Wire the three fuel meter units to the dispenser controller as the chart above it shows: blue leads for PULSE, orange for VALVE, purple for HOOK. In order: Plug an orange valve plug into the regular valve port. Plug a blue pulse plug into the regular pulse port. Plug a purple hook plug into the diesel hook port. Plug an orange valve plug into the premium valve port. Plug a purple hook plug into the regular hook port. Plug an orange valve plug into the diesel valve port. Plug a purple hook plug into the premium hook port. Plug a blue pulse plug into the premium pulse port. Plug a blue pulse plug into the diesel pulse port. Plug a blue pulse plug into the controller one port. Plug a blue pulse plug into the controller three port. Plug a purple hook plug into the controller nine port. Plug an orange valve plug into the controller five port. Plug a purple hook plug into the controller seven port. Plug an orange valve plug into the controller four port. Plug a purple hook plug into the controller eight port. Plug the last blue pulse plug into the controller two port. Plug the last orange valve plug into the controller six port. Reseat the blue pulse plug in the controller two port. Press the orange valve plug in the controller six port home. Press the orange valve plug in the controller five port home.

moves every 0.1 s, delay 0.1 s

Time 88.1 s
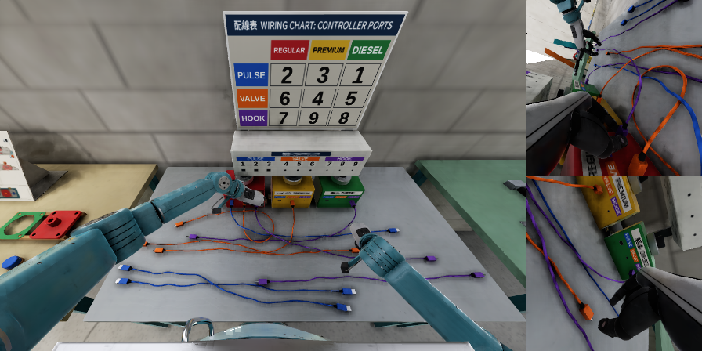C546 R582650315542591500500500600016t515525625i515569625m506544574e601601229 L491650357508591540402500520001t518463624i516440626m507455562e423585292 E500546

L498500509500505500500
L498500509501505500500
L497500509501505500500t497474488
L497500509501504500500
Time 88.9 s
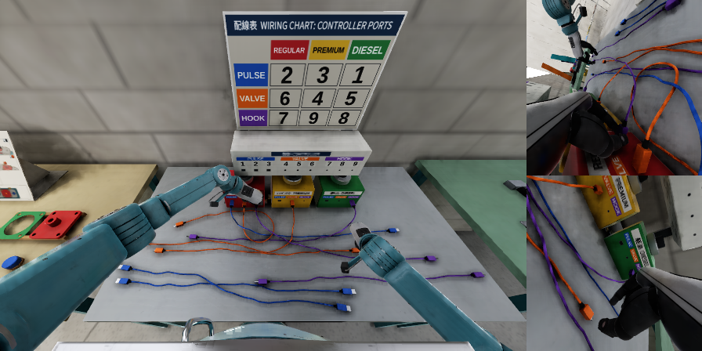C546 R582650315542591500500500600016t515525625i515569625m506544574e601601229 L491650359513591539405500530000t520462623i516440626m507455562e427584294 E500546

R500525501t501508499i501494499m500500499 L498501498t500501500i500501500
R500528500t500503500i500498500m500500501 L498501498i500499500
R500523500t500507498i500493498m500500499 L498501498t501502500i501499500
R500514500t499502500i499498500m500500501 Lt500502500i500499499
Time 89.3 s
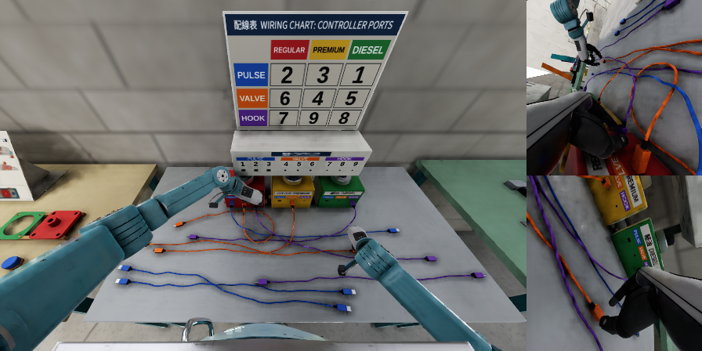C546 R582659314542591500501500600009t516530624i516566625m506543574e598603228 L490650358512591539404500530003t520464624i515436626m507455562e425584293 E500546

R500506500t500503500 L499499497t500503500i500499499
Rt500501501i500499501 L500489492t498509500i500495499m500501504
R500501500t500502501i500498501 L500478487t497509500i500495499e477492500
Rt500503500i500497500 L500472486t497507501m500501508
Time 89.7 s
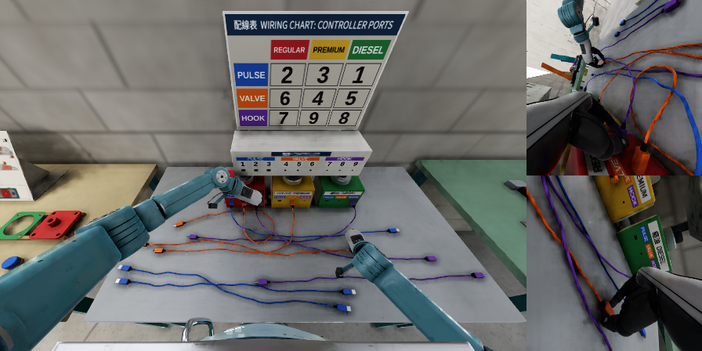C546 R582662314542591500500500600005t515533624i515563625m506543574e598604228 L490647356512591539404500530010t519469624i515433625m507456564e419583292 E500546

Rt500505500i501496500 L500473487t497504501i500499500m500501507
Rt500503500i500499500 L500484491i500501501m500500506
Rt501510497i501490497m500500499 Lm500501503
Rt502519493i503481493m500500497 L501499500m500500502
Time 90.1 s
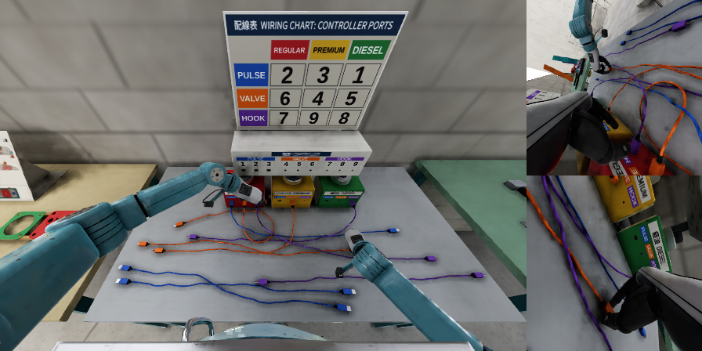C546 R582662315542591500500500600003t515535625i515562626m506543574e598604228 L490638351512591540404500529016t516475625i515430626m507457572e414580292 E500546

Rt503525489i505474489
Rt503521491i504478491m500500497
Rt502513495i503486495m500500497 L500500500m500499501
R500499500t501509497i502489497m500500497 L498500500
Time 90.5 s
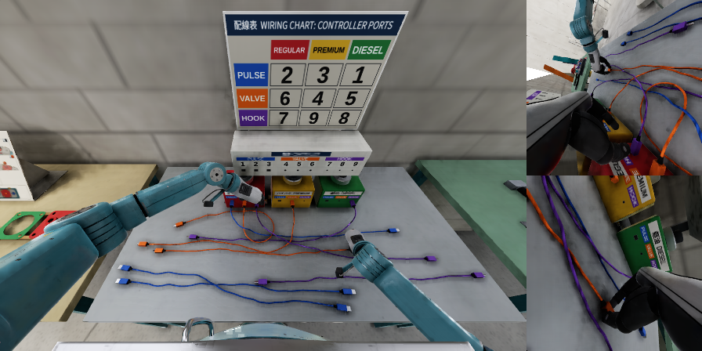C546 R582662315542591500500500600001t515536624i516560625m506544571e598604228 L490638351512591539404500530016t516475625i515431626m507457574e414580292 E500546

R500490500499497500500t501510497m500500497 L491500497500496500500
R499480500498493499500i501489496m500500497 L481499493500490500500
R497473501496488499500m500500497 L470499489500485500500
R495472503494484499500 L464498486500482500500
